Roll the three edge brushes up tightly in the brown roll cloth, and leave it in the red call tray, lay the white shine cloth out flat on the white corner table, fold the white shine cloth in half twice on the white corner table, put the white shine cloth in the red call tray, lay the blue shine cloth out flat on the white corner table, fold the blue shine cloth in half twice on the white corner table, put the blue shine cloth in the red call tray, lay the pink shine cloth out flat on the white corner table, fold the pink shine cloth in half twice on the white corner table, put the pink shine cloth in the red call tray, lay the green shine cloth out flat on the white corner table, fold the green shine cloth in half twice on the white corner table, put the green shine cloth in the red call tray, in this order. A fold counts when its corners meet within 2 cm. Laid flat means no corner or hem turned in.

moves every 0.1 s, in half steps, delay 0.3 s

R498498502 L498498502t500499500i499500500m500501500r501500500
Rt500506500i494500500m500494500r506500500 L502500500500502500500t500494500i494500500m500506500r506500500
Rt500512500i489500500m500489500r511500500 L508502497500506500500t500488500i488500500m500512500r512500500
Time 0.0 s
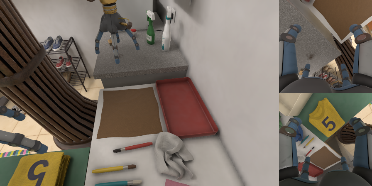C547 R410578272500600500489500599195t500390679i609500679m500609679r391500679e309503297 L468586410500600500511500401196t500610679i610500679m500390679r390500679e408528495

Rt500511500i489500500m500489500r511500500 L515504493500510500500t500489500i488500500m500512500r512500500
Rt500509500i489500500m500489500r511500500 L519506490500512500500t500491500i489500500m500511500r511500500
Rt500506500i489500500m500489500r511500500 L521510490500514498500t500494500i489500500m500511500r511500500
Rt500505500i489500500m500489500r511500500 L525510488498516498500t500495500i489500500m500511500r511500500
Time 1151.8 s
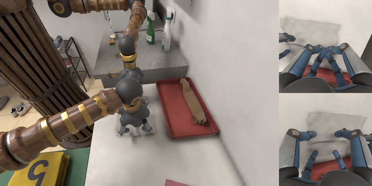C547 R491635328498597523563484576090t500445679i554500679m500555679r445500679e400564262 L487635367503597477423516561005t500515674i508502671m501490672r490498672e493549486

R498510500
R498510502
R498508502
R498506502
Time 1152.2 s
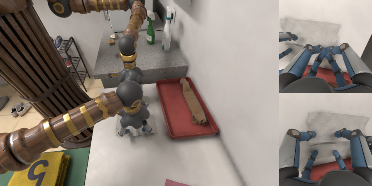C547 R491638328498597523563484576090t500445679i554500679m500555679r445500679e400564262 L487635367503597477423516561005t500515674i508502671m501490672r490498672e493549486

R498506502
R498506502
R498504502
R498504502
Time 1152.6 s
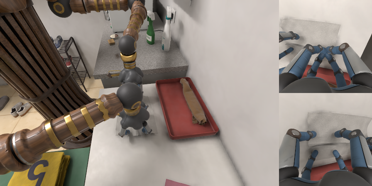C547 R491640328498597523563484576090t500445679i554500679m500555679r445500679e400566262 L487635367503597477423516561005t500515674i508502671m501490672r490498672e493549486

hold
R500504502
hold
Rt500498501
Rt500500501i499500500m500498500r501500501
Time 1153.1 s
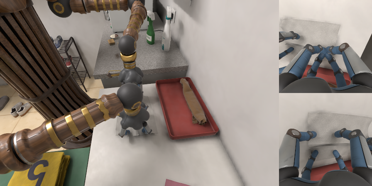C547 R491641328498598522564485576089t500446678i554500679m500555679r446500678e401566263 L487635367503597477423516561005t500515674i508502671m501490672r490498672e493549486

R498504500t500502500i495500499m500495499r504500500
R496506500t500506499i489500498m500489498r510500498
R496508500t500512497i481500495m500482495r518500495
R498506500502498500500t500514496i479500493m500479493r520500493
R498504500t500511498i485500496m500485496r515500496
R498502500t500493503i511500504m500510504r490500504
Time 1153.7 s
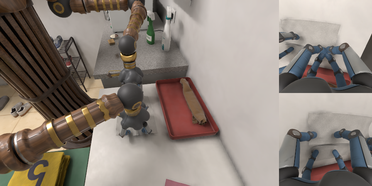C547 R491641327498598522564485576077t500451678i547500678m500548678r452500678e400566263 L487635367503597477423516561005t500515674i508502671m501490672r490498672e493549486

R498502498
Rt500489505i512500505m500512505r488500505
R498504498t500491504
Rt500495502i498500500m500498500r499500501
